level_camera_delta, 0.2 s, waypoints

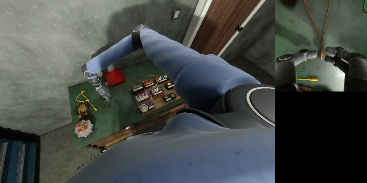R -298 899 477, 12 99 -9, 82 -15 -55, 22, tips 0 -23 159, 15 21 160, -15 21 160. Base. Head -24 58. Camera 1743, 0 85 52, 100 0 0

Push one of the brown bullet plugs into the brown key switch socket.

R501517501501500500499t500501500i500499500m500500500 B500500500
